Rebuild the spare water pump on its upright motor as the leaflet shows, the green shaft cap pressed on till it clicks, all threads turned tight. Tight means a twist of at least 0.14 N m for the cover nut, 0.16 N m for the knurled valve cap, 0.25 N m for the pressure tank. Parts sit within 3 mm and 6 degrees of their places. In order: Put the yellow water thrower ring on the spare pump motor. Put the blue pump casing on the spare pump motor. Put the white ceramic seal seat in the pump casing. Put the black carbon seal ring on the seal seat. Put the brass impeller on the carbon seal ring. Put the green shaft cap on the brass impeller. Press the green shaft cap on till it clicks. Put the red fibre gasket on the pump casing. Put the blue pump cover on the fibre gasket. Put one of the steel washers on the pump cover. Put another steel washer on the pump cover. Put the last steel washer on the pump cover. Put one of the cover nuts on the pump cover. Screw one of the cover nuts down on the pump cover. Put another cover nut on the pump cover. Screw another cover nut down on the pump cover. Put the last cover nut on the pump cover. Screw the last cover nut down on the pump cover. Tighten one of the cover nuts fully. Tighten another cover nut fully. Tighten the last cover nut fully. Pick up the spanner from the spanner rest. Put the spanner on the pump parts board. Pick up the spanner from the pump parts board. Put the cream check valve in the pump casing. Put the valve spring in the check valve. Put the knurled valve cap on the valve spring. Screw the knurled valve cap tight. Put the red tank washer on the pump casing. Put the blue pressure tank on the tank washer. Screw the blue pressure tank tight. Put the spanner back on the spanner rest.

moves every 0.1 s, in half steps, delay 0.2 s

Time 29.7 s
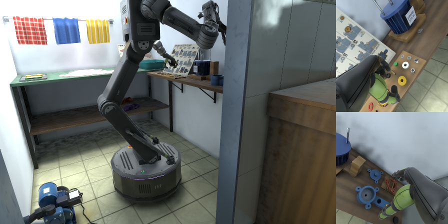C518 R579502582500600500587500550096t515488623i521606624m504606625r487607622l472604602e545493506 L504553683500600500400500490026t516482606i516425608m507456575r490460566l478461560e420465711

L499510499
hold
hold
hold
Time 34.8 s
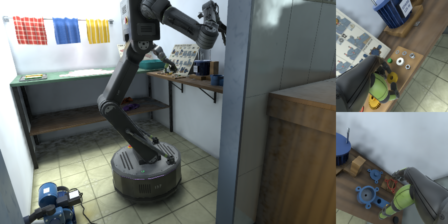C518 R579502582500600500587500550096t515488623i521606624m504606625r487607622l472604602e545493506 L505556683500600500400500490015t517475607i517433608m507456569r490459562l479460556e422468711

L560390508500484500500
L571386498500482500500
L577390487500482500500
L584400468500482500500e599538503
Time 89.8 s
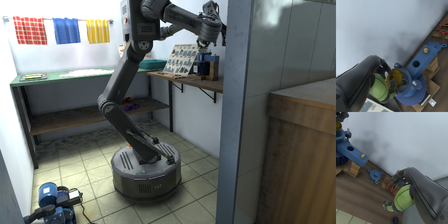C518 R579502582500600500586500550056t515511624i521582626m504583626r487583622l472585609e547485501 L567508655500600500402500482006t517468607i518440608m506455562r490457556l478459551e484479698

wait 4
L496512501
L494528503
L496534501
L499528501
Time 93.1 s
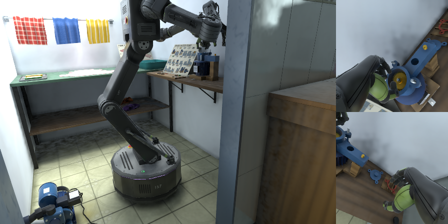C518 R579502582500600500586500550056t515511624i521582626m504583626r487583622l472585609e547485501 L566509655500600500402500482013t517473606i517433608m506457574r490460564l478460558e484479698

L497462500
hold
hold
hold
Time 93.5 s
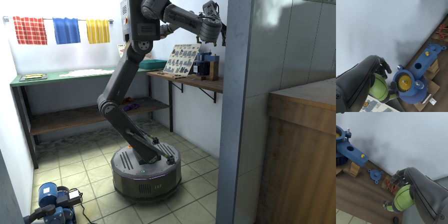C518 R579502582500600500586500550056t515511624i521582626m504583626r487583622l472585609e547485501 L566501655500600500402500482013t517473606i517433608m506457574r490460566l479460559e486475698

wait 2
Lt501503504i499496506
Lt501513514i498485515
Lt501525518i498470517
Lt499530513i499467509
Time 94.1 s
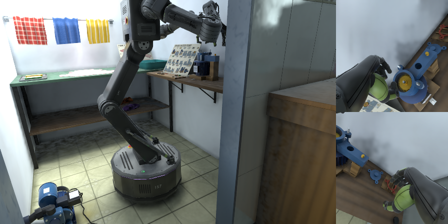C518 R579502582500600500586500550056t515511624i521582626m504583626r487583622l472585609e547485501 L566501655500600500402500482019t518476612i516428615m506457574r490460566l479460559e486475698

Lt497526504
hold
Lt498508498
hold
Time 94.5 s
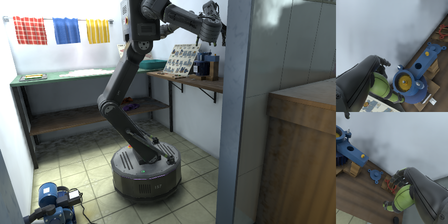C518 R579502582500600500586500550056t515511624i521582626m504583626r487583622l472585609e547485501 L566501655500600500402500482068t516509624i515395624m506457574r490460566l479460559e486475698

L494496503t500492501i500505502
L480490510t500484501i500511501
L458484522500498500500t500485501i500511501
L433486539500496500500t500489500i500512500
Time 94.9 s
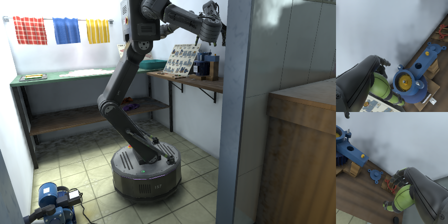C518 R579502582500600500586500550056t515511624i521582626m504583626r487583622l472585609e547485501 L565501656500600500402500482060t515504625i515400625m506457574r490460566l479460559e484475699

L414494550500494500500t500488500i500512500
L403522560500494500500t500486500i500513500
L400554565500492500500t500487500i500512500
L401572567499492501500t500490500i500512500e364492533
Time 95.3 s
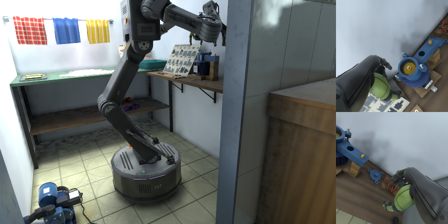C518 R579502582500600501586500550056t515511624i521582626m504583626r487583622l472585609e547485501 L549501666500600500402500479036t515488625i515416625m506457574r490460566l479460559e467475708

L409578563499492501500t500492500i500512500
L422594554500492500500t500501500i500502500
L437610540500490500500t500491498i501511498m500500498r500500498l500500499
L458616525501490501500t500496500i500504500m500499500r500499500l500501500
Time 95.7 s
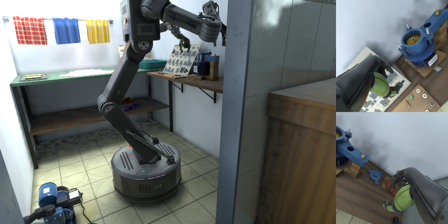C518 R579502582500600500586500550056t515511624i521582626m504583626r487583622l472585609e547485501 L530519679500600500404500473020t515478625i515429625m506457574r490460566l479460559e440472713

L475614514501492501500t500496500r500500501
L487600506501494499500t500496499i500504499m500500501r500500501
L491582502t501484496i502516496m500500498r500500497l500499498
L494562500t500501500i500499500m500500501r499500500l500499500
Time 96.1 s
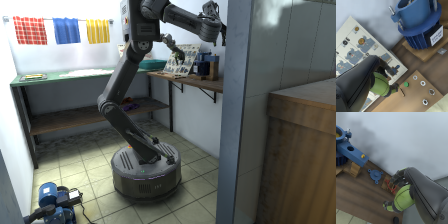C518 R579502582500600500586500550056t515511624i521582626m504583626r487583622l472585609e547485501 L523543683500600500406500467013t515473624i515433625m506456574r490460566l479461559e433477711

L497546500m500500501r500500501l500500501
L499524499r500500502
hold
hold
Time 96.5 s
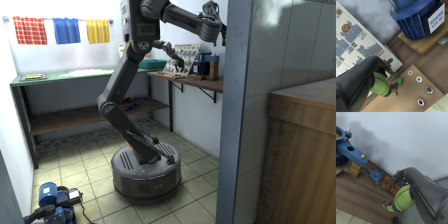C518 R579502582500600500586500550056t515511624i521582626m504583626r487583622l472585609e547485501 L523553683500600500406500467013t515473624i516434625m506456574r490460566l478461560e434482709

hold
hold
hold
L500496497
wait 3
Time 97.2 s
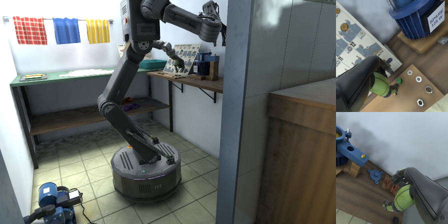C518 R579502582500600500586500550056t515511624i521582626m504583626r487583622l472585609e547485501 L523553683500600500406500466014t515474624i515433625m506456574r490460566l478461560e434482709

L500518500
L500536500500498500500
R499498499 L499536499e510514493
L499526499
L499512499500500500500
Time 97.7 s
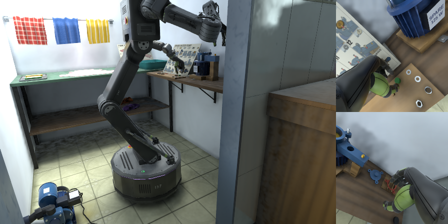C518 R579502582500600500586500550056t515511624i521582626m504583626r487583622l472585609e547485501 L523559683500600500406500466014t515474624i515433625m506456574r490460566l478461560e435485708

hold
hold
hold
hold
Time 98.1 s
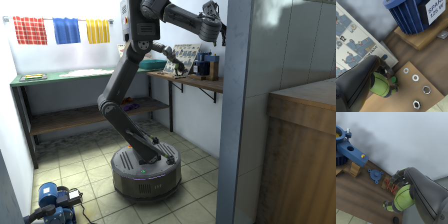C518 R579502582500600500586500550056t515511624i521582626m504583626r487583622l472585609e547485501 L523561683500600500406500466014t515474624i515433625m506456574r490460566l478461560e435485708

Lt500496500i500503500
L497498500
Li500504500
Lt500496500i500504500
Lt500497500i500504500
Lt500496500i500499500
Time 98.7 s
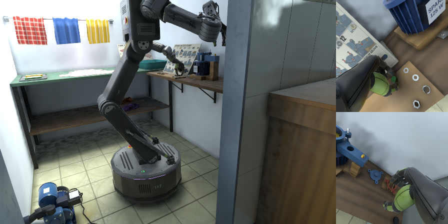C518 R579502582500600500586500550056t515511624i521582626m504583626r487583622l472585609e547485501 L523561683500600500406500466009t515470624i516436625m506457574r490460566l478461560e435485708

Lt500496500
Lt500496500
Lt500496500
Lt500495500
Lt500495500
Lt500494500
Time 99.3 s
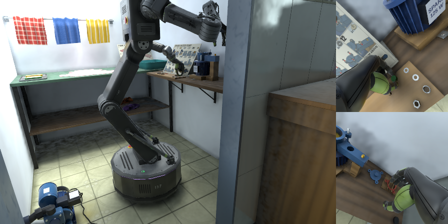C518 R579502582500600500586500550056t515511624i521582626m504583626r487583622l472585609e547485501 L523560683500600500406500466006t515466625i516435625m506456574r490460566l478461560e435485708

Lt500498499i500503500m500500499r500500499l500500499
Li500503499m500500498r500500498
Lt500497498i500505499l501500498
Lm500500498r500500498
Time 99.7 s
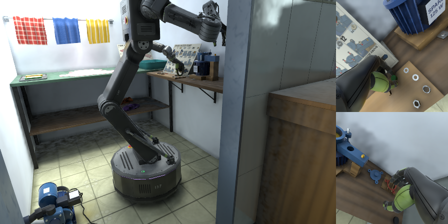C518 R579502582500600500586500550056t515511624i521582626m504583626r487583622l472585609e547485501 L523560683500600500406500466004t515464625i515434626m506456574r490460566l478461559e435485708

Lt500496499i500503500
hold
hold
L500494500
L500490500
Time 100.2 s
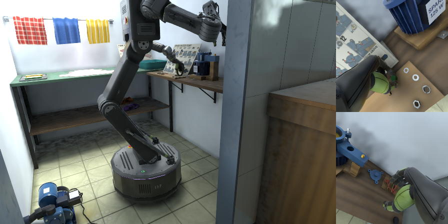C518 R579502582500600500586500550056t515511624i521582626m504583626r487583622l472585609e547485501 L523561683500600500406500466004t515465624i515436626m507456572r490460564l479461558e435485708

L499486499
L499484499
L500478497
L500474497
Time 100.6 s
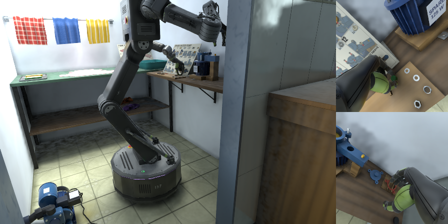C518 R579502582500600500586500550056t515511624i521582626m504583626r487583622l472585609e547485501 L523559683500600500406500466004t515465624i515435626m507456572r490460564l479461558e435484709

L499482499
hold
hold
L499478499
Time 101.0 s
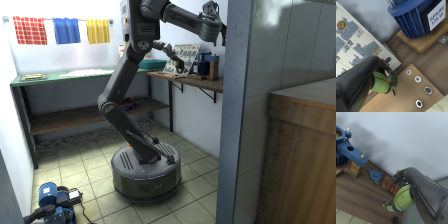C518 R579502582500600500586500550056t515511624i521582626m504583626r487583622l472585609e547485501 L523555683500600500406500466004t515465624i515435626m507456572r490460564l479461558e435483709

L500456497
L502438496500502500500
L503426495500504500500
L506408492500506500500
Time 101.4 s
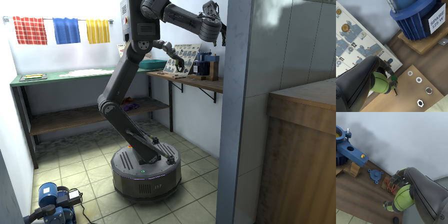C518 R579502582500600500586500550056t515511624i521582626m504583626r487583622l472585609e547485501 L523549683500600500406500466004t515465624i515435626m507456572r490460564l479461558e434480710

L511396488500506500500
L517392483500506500500
L527396476499508501500
L543404464499508501500e561498505
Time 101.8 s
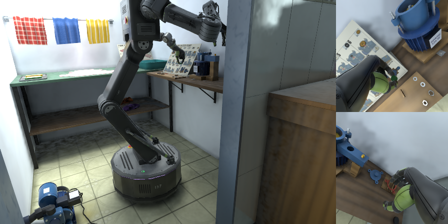C518 R579502582500600500586500550056t515511624i521582626m504583626r487583622l472585609e547485501 L525530681500600500405500470004t515465624i515435626m507456572r490460564l479461558e435473712

L555414456500508500500e587504498
L565424450500508500500
L572432446500508500500
L575440443500508500500
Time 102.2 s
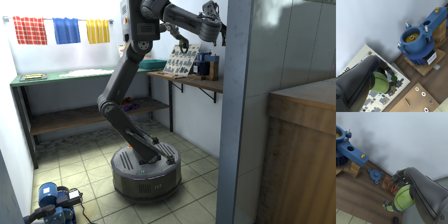C518 R579502582500600500586500550056t515511624i521582626m504583626r487583622l472585609e547485501 L535510674500600500403500475004t515465624i515435626m507456572r490460564l479461558e452474712

L573446443500506500500
L569466449500504500500
L566486454501504499500
L562508461501504499500
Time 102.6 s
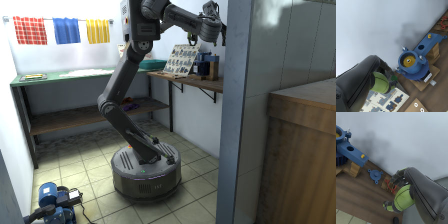C518 R579502582500600500586500550056t515511624i521582626m504583626r487583622l472585609e547485501 L551498662500600500402499480004t515465624i515435626m507456572r490460564l479461558e474474705

L554522468
L538534479499502499500
L519540488
L504542496
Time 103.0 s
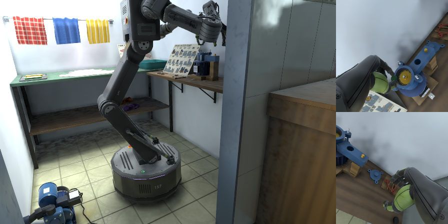C518 R579502582500600500586500550056t515511624i521582626m504583626r487583622l472585609e547485501 L564501654499600500402499483004t515465624i515435626m507456572r490460564l479461558e485476698

L499536499e493512498
L499520501
L499506501
L497500500
